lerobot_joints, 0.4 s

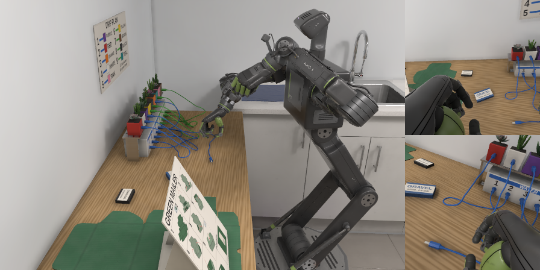R joints 69 27 -78 116 36 -78 100, 468 30 66, 4 42 -91, 100 -9 0, 9, tips 17 30 107, 18 64 108, 6 44 74, -10 40 66, -21 39 60. L joints 139 75 -96 124 97 -82 77, 394 248 335, 12 -41 -90, -96 -27 0, 9, tips 17 -30 106, 18 -64 107, 7 -44 74, -10 -40 66, -22 -39 59. Torso joints 434. Base. Camera 706 1512 764, -12 -90 -41, -99 14 -1
{"right_j1.pos": 69.3, "right_j2.pos": 26.9, "right_j3.pos": -78.2, "right_j4.pos": 116.1, "right_j5.pos": 35.9, "right_j6.pos": -78.4, "right_j7.pos": 100.3, "right_grip.pos": 9, "right_thumb_x.pos": 17.1, "right_thumb_y.pos": 30.0, "right_thumb_z.pos": 106.7, "right_index_x.pos": 17.5, "right_index_y.pos": 64.3, "right_index_z.pos": 107.9, "right_middle_x.pos": 6.1, "right_middle_y.pos": 43.6, "right_middle_z.pos": 73.8, "right_ring_x.pos": -9.7, "right_ring_y.pos": 40.1, "right_ring_z.pos": 65.9, "right_little_x.pos": -21.1, "right_little_y.pos": 39.2, "right_little_z.pos": 59.9, "left_j1.pos": 138.8, "left_j2.pos": 74.5, "left_j3.pos": -95.8, "left_j4.pos": 123.8, "left_j5.pos": 97.3, "left_j6.pos": -81.8, "left_j7.pos": 76.6, "left_grip.pos": 10, "left_thumb_x.pos": 16.9, "left_thumb_y.pos": -29.6, "left_thumb_z.pos": 106.2, "left_index_x.pos": 18.1, "left_index_y.pos": -64.2, "left_index_z.pos": 107.5, "left_middle_x.pos": 6.5, "left_middle_y.pos": -43.8, "left_middle_z.pos": 74.1, "left_ring_x.pos": -9.8, "left_ring_y.pos": -40.0, "left_ring_z.pos": 66.2, "left_little_x.pos": -21.7, "left_little_y.pos": -39.0, "left_little_z.pos": 59.0, "t1.pos": 433.7, "forward.pos": 0.0, "left.pos": 0.0, "turn_left.pos": 0.0}

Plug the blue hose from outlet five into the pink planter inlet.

{"right_j1.pos": 67.8, "right_j2.pos": 18.1, "right_j3.pos": -81.3, "right_j4.pos": 106.6, "right_j5.pos": 32.8, "right_j6.pos": -73.9, "right_j7.pos": 99.1, "right_grip.pos": 9, "right_thumb_x.pos": 17.2, "right_thumb_y.pos": 30.0, "right_thumb_z.pos": 106.7, "right_index_x.pos": 17.6, "right_index_y.pos": 64.2, "right_index_z.pos": 107.8, "right_middle_x.pos": 6.3, "right_middle_y.pos": 43.5, "right_middle_z.pos": 74.0, "right_ring_x.pos": -9.8, "right_ring_y.pos": 40.0, "right_ring_z.pos": 65.8, "right_little_x.pos": -20.9, "right_little_y.pos": 39.2, "right_little_z.pos": 60.0, "left_j1.pos": 138.9, "left_j2.pos": 74.2, "left_j3.pos": -95.7, "left_j4.pos": 123.6, "left_j5.pos": 97.5, "left_j6.pos": -81.9, "left_j7.pos": 76.7, "left_grip.pos": 10, "left_thumb_x.pos": 17.0, "left_thumb_y.pos": -29.6, "left_thumb_z.pos": 106.2, "left_index_x.pos": 18.1, "left_index_y.pos": -64.0, "left_index_z.pos": 107.4, "left_middle_x.pos": 6.5, "left_middle_y.pos": -43.8, "left_middle_z.pos": 74.2, "left_ring_x.pos": -9.9, "left_ring_y.pos": -39.9, "left_ring_z.pos": 66.2, "left_little_x.pos": -21.4, "left_little_y.pos": -38.9, "left_little_z.pos": 58.5, "t1.pos": 432.0, "forward.pos": 0.1, "left.pos": 0.0, "turn_left.pos": 0.0}
